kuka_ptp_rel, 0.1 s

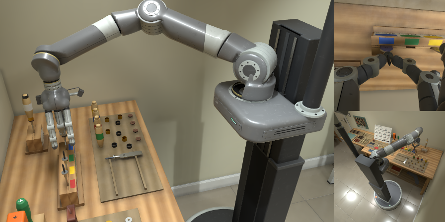R joints 48 71 54 65 -73 83 -111, 704 -232 1013, -3 10 -99, 1 100 10, 8, tips 0 -17 175, 30 97 176, 0 14 178, -30 95 176. Torso joints 916. Base. Camera 631 819 1721, -26 -80 -54, -95 31 1

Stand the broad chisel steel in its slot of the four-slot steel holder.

GRIP(19.1)
SET_index({index_x 0.0, index_y 6.8, index_z -4.9})
SET_ring({ring_x 0.0, ring_y 5.2, ring_z -3.3})
